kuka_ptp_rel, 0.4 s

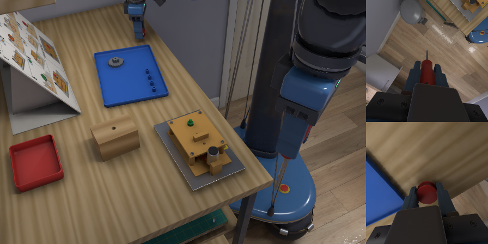R joints 100 -8 99 0 -90 -26, 27 -515 33, 0 0 -100, -96 -28 0, 38. L joints -15 55 61 0 -112 -90, 695 51 363, 6 -2 -100, -96 26 -7, 27. Torso joints 841. Base. Camera 1045 14 723, -66 -23 -72, -34 94 0

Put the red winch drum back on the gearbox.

R: PTP_REL {A1 -14.55, A2 -1.66, A3 6.48, A4 0.16, A5 -4.84, A6 23.20}
R: GRIP(0.0)
L: PTP_REL {A1 -0.04, A2 0.09, A3 -0.21, A4 -0.02, A5 0.10, A6 0.03}
L: GRIP(0.3)
